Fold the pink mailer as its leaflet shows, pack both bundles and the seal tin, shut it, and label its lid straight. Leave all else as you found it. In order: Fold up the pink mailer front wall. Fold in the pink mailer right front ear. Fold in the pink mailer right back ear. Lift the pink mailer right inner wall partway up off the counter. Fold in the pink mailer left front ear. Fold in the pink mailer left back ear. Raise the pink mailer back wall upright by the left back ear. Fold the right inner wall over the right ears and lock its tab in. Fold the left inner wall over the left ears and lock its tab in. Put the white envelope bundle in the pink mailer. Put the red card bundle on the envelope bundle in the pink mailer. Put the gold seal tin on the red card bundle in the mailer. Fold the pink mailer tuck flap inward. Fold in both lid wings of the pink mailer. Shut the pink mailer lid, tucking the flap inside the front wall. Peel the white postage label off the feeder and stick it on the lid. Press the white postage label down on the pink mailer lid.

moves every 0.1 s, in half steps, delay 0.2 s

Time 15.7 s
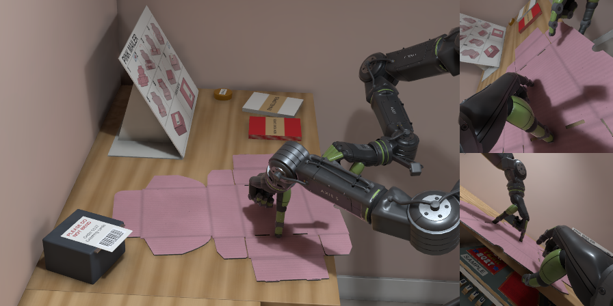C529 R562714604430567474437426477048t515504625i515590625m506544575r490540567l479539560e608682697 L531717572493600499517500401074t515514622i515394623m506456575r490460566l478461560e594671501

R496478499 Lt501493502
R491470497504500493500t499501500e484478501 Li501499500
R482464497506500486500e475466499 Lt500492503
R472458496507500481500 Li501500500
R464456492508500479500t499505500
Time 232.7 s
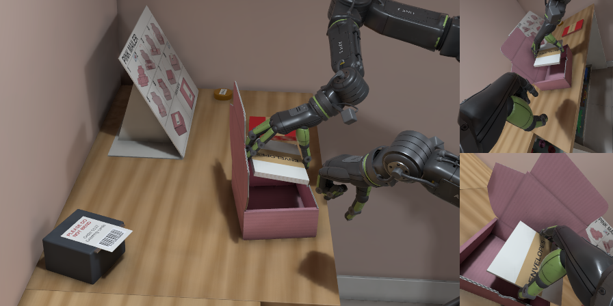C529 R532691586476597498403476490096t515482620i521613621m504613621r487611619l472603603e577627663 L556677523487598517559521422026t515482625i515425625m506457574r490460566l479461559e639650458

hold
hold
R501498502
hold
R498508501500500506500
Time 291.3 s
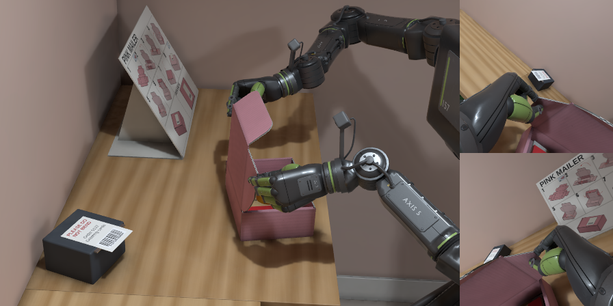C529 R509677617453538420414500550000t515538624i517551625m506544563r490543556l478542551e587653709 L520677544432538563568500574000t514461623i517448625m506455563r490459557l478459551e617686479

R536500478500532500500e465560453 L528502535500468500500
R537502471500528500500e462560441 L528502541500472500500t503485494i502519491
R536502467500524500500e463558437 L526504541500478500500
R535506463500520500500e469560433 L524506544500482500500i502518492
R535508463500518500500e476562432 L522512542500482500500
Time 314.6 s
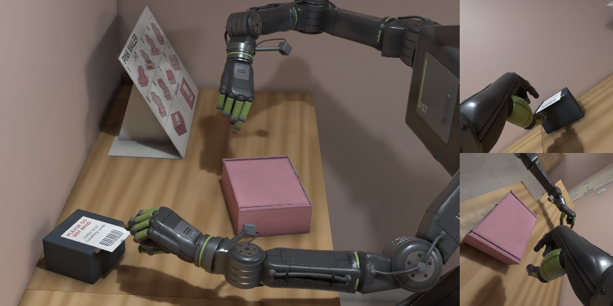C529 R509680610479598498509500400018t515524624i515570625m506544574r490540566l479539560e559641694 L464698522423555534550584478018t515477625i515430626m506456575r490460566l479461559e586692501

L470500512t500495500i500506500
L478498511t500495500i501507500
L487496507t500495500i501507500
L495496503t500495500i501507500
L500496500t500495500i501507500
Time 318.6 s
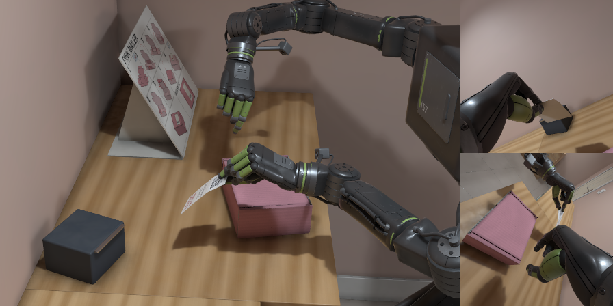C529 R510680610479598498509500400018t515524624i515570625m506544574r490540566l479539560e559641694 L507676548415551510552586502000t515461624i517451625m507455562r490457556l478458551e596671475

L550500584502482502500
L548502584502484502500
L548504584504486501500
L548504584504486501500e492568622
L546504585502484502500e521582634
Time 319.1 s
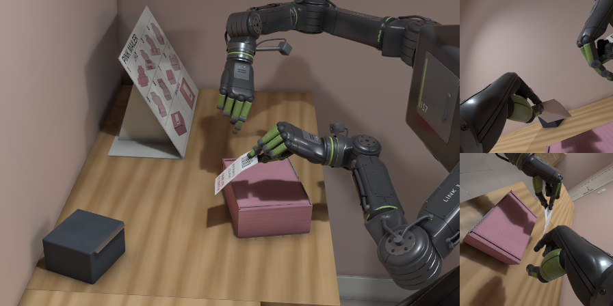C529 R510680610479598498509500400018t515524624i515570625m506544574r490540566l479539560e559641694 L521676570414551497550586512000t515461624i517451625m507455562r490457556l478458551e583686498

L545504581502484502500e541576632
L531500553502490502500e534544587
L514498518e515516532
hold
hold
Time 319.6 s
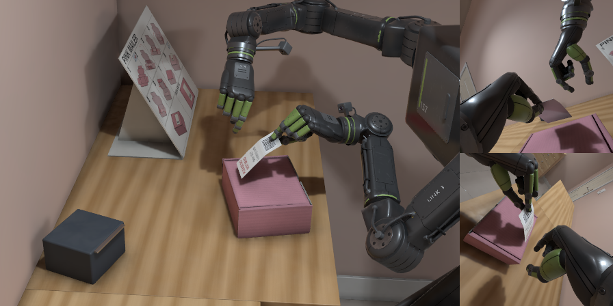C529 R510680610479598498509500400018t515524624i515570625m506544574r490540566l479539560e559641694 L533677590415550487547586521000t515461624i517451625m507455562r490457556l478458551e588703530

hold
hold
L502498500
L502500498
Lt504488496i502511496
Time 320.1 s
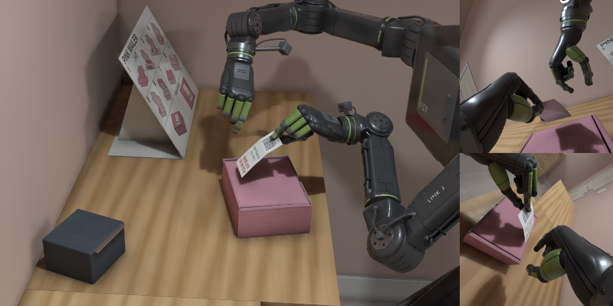C529 R510680610479598498509500400018t515524624i515570625m506544574r490540566l479539560e558641694 L533677590414550487547586521000t515461624i517451625m507455562r490457556l478458551e588704530

hold
hold
L506518499504496501500e522518508
L510538498509494502500e543532512
L512544500509496502500e540528504
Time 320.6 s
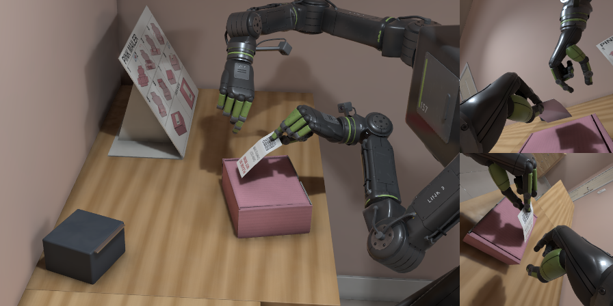C529 R510680610479598498509500400018t515524624i515570625m506544574r490540566l479539560e558641694 L532678590414550487547586521000t515461624i517451625m507455562r490457556l478458551e588704530

L514540499504498501500
L512536500
L512534500
L510532500
L508528500
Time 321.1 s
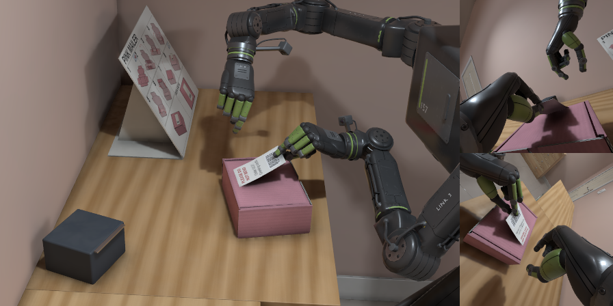C529 R510680610479598498509500400018t515524624i515570625m506544574r490540566l479539560e558641694 L535689590414550487545585527000t515461624i517451625m507455562r490457556l478458551e597710530

L506516499
hold
hold
hold
hold
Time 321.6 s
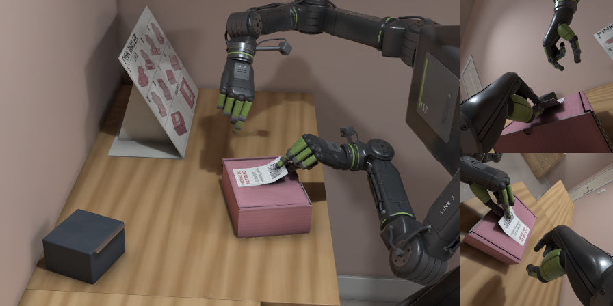C529 R510680610479598498509500400018t515524624i515570625m506544574r490540566l479539560e558641694 L537695591414550487545585527000t515461624i517451625m507455562r490457556l478458551e600712529

hold
L501496496
hold
hold
hold
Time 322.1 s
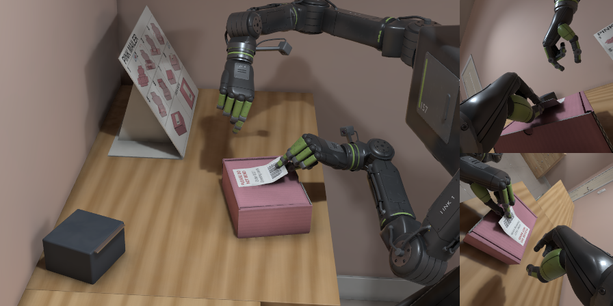C529 R510680610479598498509500400018t515524624i515570625m506544574r490540566l479539560e558641694 L537695590414550487545585527000t516461624i517451625m507455562r490457556l478458551e600712529

R530514465 L504502499502498491500
R556532434500502500500 L506504499504498481500
R562538424 L508504498503500477500
R556538432500502500500 L510504500503500477500e500500512
R541540449 L508504500504500479500
R524540467 L506502501504500481500
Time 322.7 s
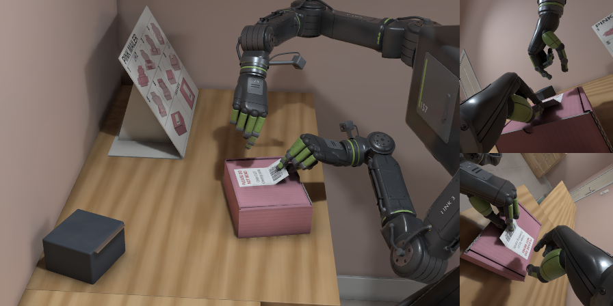C529 R518686599479598498508500400018t515524624i515570625m506544574r490540566l479539560e556643690 L537696590421560487554579529000t515461624i517451625m507455562r490457556l478458551e601712531

R516538476 L506502501503500487500
R513534483e494508489
R510520488e497502496
hold
hold
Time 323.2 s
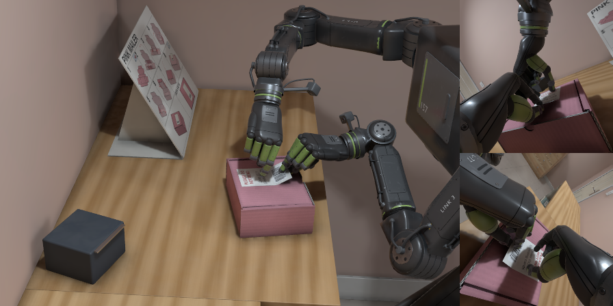C529 R525697589480598499508500400018t515524624i515570625m506544574r490540566l479539560e553646685 L539697591430570489565570531000t515461624i517451625m507455562r490457556l478458551e601713534

hold
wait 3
R502496498 Lt505488496
hold
hold
hold
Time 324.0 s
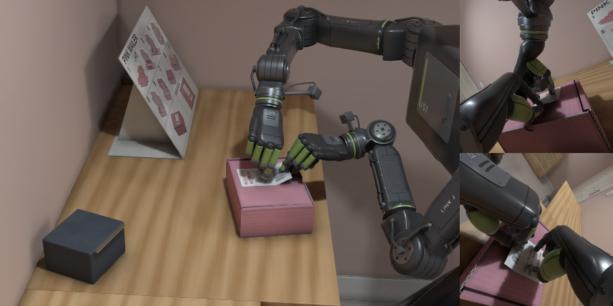C529 R525698589479598498508500400018t515524624i515570625m506544574r490540566l479539560e553647685 L539697591430570489565570531000t515461624i517451625m507455562r490457556l478458551e601712534

R502502500
R502508500
R502512500
R502510498
R502512498i500501500
R502510500t501500500
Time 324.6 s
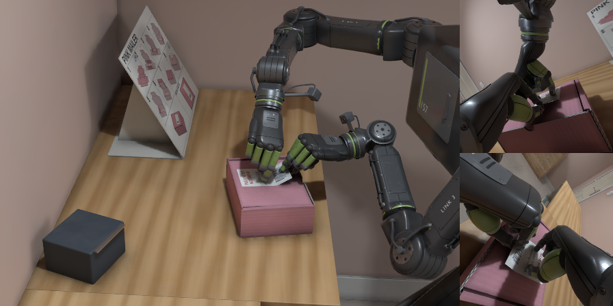C529 R525699589479598498508500400018t515524624i515570625m506544574r490540566l479539560e553647685 L539697591430570489565570531000t516462624i517451625m507455562r490457556l478458551e601712534

R502510500500500500500
hold
Ri500502501
hold
Rt501505500i500496500m500500499r500500499l500500499
Rt501508499i501494499m500500497r500500497l501500497 Lt502493498i500505498
Rt501507499i501495499 Lt501500500i500499500
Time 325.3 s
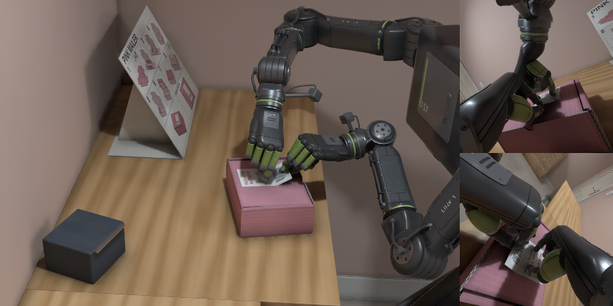C529 R525699589479598498508500400018t515523624i515569625m506544574r490540566l479539560e553647685 L539697591430570489565570531000t516462624i517451625m507455562r490457556l478458551e601712534

R502508500t501505499i500498499m500500497r500500497l501500497 Lt500502500i500498501
Rt501503500i500502500m500500497r500501498l500501498 Lt501504500i500496501
R502506498t501501500i499503501m500500498 L502498498t500511500i498487501m500501503r500501502l500501501
Rm500500499r500501500l500500501 Lt500517500i497480500m500502507r500502505l501503503
Rt501500500m500500501r499500501 Lt499519500i497481500m500502507r500501504l500501503
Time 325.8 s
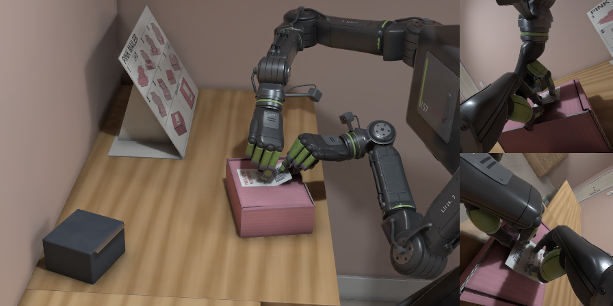C529 R525699589479598499507500400014t514525624i516566624m506544569r490540562l479540555e553647685 L539697591430570489565570531000t516463624i517449625m507455562r490457556l478458551e601712534

Ri500503500m500500502r499500502 Lt499520501i499493499m500502505r500503504l501501506
Rm500500503l500500501 Lt498520501i500501499m500501503r500502504l501501505
Rr500500502l500500501 Lt499521502i501504500m500500502
Rt500499501i499502501l500500501 Lt498521502m500500502r500500502l500500502
Rt500500501m500500501 Lt498521502m500499502r500500502
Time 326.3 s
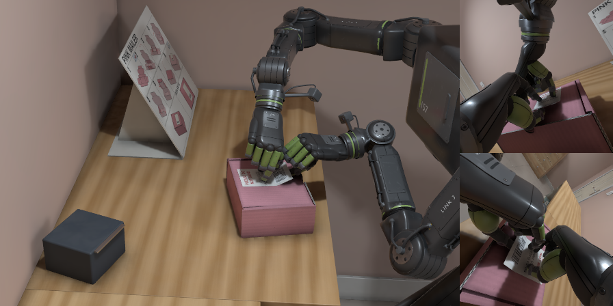C529 R525699589479598498508500400016t515525624i516568625m506543571r490541563l479540557e553647685 L538697590430570489564570532010t516470622i515433625m507458571r490460563l479461558e601712534

Rt500501500i499500500 Lt498522503l500500501
R500508500m500500499r500500499 Lt498522503r500500502
Rt499500500m500500499 Lt498523503m499499501r500499501
Ri500501500
Rt500499500m500500501 Lm500499501
Rr500500501
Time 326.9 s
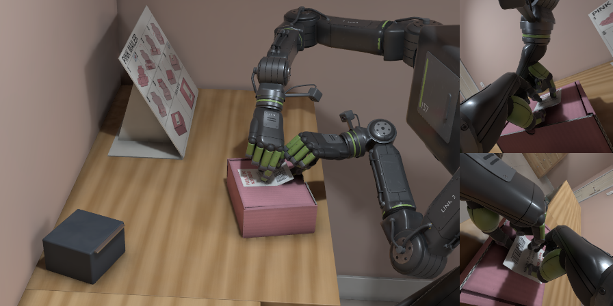C529 R526699589479598498508500400016t515525624i515568625m507543571r490541564l478540558e553647685 L539696590429570489564570532012t516473623i516434626m506457573r490460566l479461559e601712534

hold
Lt497523501
Rt500501500
Ri500499500r500500499 Lt497524501
Rt500502500m500500499l501500499
Rm500500498
Rr500500499
Rt500501500 Lt497525502
Ri500500501
Rt500500501m500500501
Ri500501500r500500501 Lt497526501
Rl500500501
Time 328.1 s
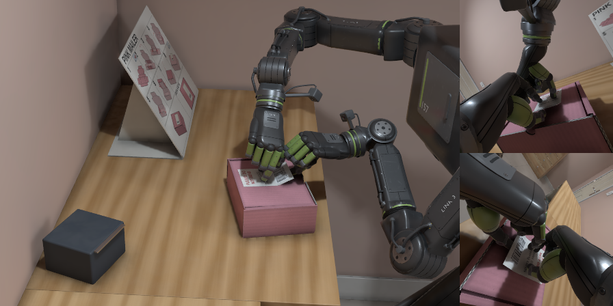C529 R526699589479598498508500400016t515525624i515568625m507543570r490540563l479540557e553647685 L539696590429570489564570532013t515473624i516434626m507456574r490460566l479461559e601712534

Rt500499500m500500501 L502510500t497527500
Rt500498500i500502500m500500502r500500502l500500502 L502508500t497528500
Rt500497500r500500502 L502506500
Rm499500502 L504506501t497528500
Lt497527499
Rt500497501
Ri500502501 L500498498500500500500
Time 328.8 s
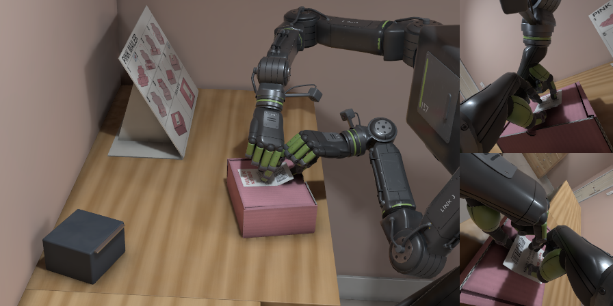C529 R526699589479598498508500400016t515525624i515569625m506543573r490540566l479539559e553647685 L539695591429570489564570532016t515476625i516434626m507456574r490460566l479461559e601712535

Rt499496501i499502501
hold
L502508500t498517500
Lt499515500
Rt500495501i500503501 Lt499513500
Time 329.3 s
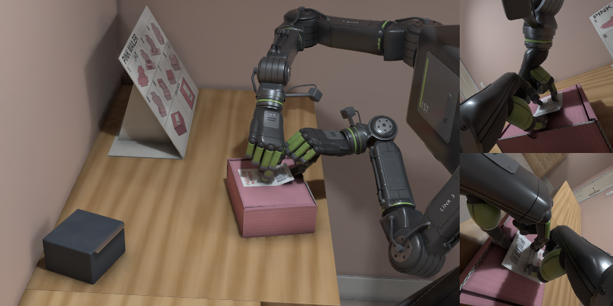C529 R526699589479598498508500400017t515525624i515569625m506543574r490540566l479539559e553647685 L539694591429570490564570532024t514484624i516434626m507456574r490460566l479461559e600712535

Lt499511500
Lt499510500
Ri499503500 L500510498498500498500t499509501
Ri499504500 L500512500497500496500t500508501e513508505
L504512501t500507501e518508509
L508508500498500498500t500508501
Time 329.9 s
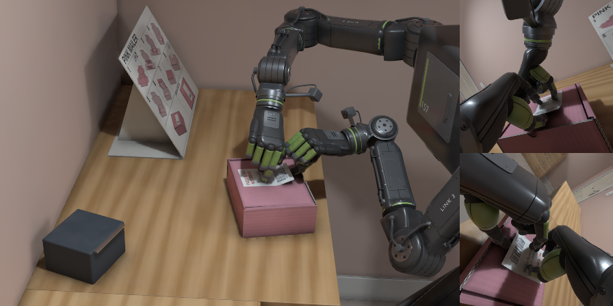C529 R526699589479598498508499400018t514523625i515570626m506543574r490540566l479539559e553647685 L539694591429570489564570531021t514481625i516434626m507456574r490460566l479461559e601712535

L514504499t499509501
Rt501496500 L520500500
Ri500500499 L528496496t498509500e519510504
L533494491t498508500e536516507
L530490467495506497500t498505500e547518482
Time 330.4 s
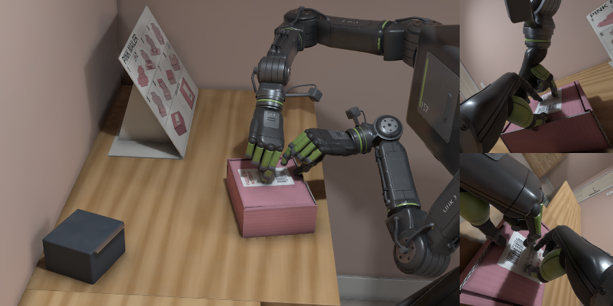C529 R526699589479598498508500400020t515523624i515572626m506543574r490540566l479539559e553647685 L543694591430571489565569531020t515480625i516434626m507456574r490460566l479461559e604713537

Ri500499500 L525484432491514496500e536512436
L510486408491516496500t498500500e517500403
L488488402493512495500t501490499e507488394
Rt501497501i500499500 L468492411495508497500t501488499e501476402
R500508502i500499501 L453494420496506499500t501490499
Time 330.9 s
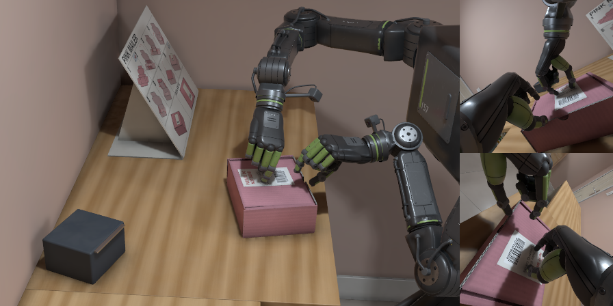C529 R526699588479598498508500400020t515522624i515571625m506543574r490540566l479539559e552647685 L548692576432573491570568521023t514484625i516434626m507456574r490460566l479461559e612716525

Rt501498501 L447494421496506499500
R500510502 L446494415496506499500
R500510502 L455494407496506499500
Rt501499501 L464494401496506499500
R500508502 L482494400498506498500
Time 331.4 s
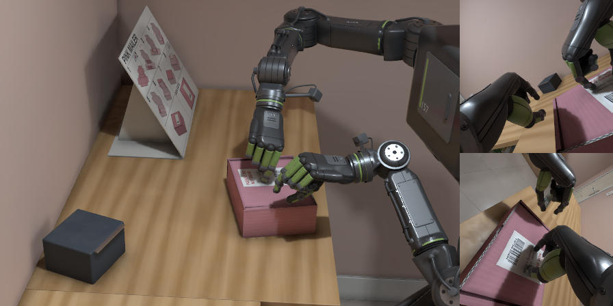C529 R526699588479598498508500400020t515522624i515570626m506543574r490540566l479539559e553647685 L534691553433574492573568513012t515472624i516434626m507456574r490460566l479461559e612707499

L501494402498506498500e559416396
Rt501499500 L510496431498506498500e548428425
Rt501500500 L506498470498502498500
L501498496
Rt501501500
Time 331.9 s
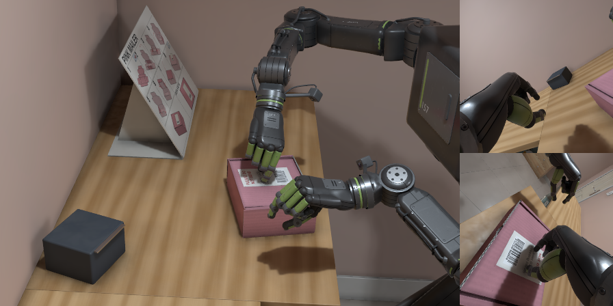C529 R526699588479598499508500400020t515522625i515570626m506543574r490540566l479539559e552647685 L532690530434575494574567507012t515472624i516434626m507456574r490460566l479461559e624688472

Ri499500499
Rt501501500
hold
Ri500501500 L498502502
Rt501501500
hold
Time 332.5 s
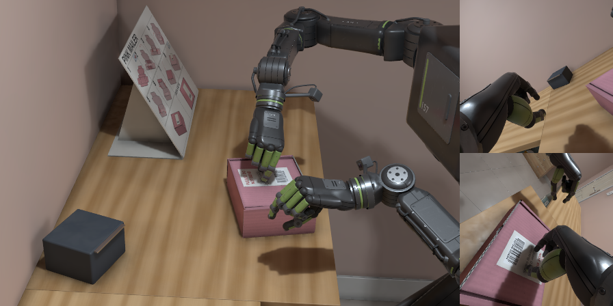C529 R526699588479598499508500400019t515522625i515570625m506543574r490540566l479539559e552647685 L532690530434575494574566507012t515472624i516434626m507456574r490460566l479461559e624687472

hold
R496498501t501501499
R490492500
R479500498
R475510497
R483508497t499500500
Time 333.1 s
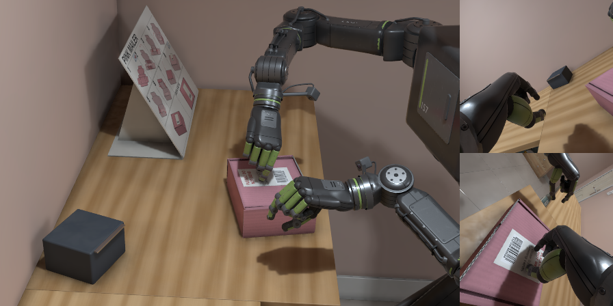C529 R523698588479598499508500400018t516524624i515570625m506543574r490540566l479539559e552647684 L531690530434575494575566507012t515472624i516434626m507456574r490460566l479461559e624688472

R494506499t498499501
R494498499
R487492498t497500501i500500501
R479498496t498500501
R475508497
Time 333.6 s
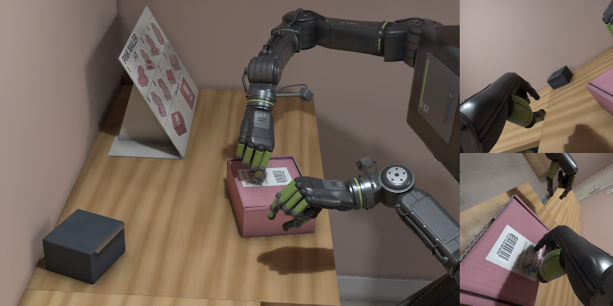C529 R520698588479598499508500400019t515523624i515571625m506543574r490540566l479539559e551648683 L532690530434575494574566507012t515472624i516434626m507456574r490460566l479461559e624688472

R485508499t500500499
R496506503i500500499
R511500504
R528492509
R555492511
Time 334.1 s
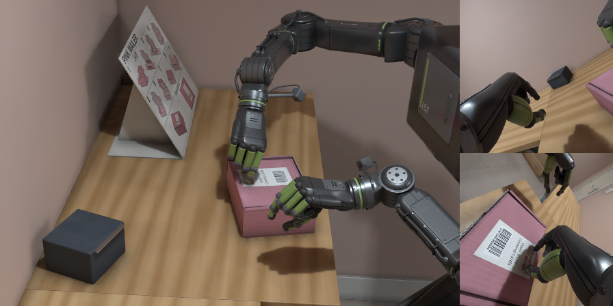C529 R516698587479598498508500400019t515523624i515571625m506543574r490540566l479539559e550648681 L532690530434575494574566507012t515472624i516434626m507456574r490460566l479461559e624688472

R570496512e516492527
R557506509t500500501e513496522
R532514506e506500509
R513512503e503504504
hold
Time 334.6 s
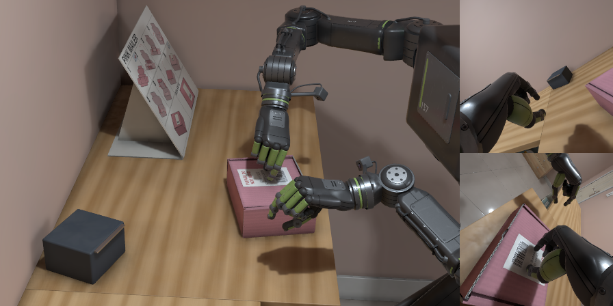C529 R529699589479598498508500400019t514523624i515571625m506543574r490540566l479539559e553647686 L532690530434575494574566507012t515472624i516434626m507456574r490460566l479461559e624688472

R507498503t503500500i500500501
R513492503
R519500504t503500500
R526510505t501500500
R519510502t499500500
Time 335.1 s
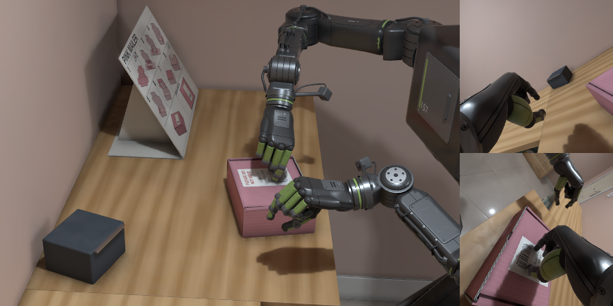C529 R532698590479598498508500400019t515523624i515571626m506543574r490540566l479539559e554647687 L531690530434575494575566507012t515472624i516434626m507456574r490460566l479461559e624688472

R511508502t501500500
R509500502i500499499
R513494503
R522500506t502500500
R526510505
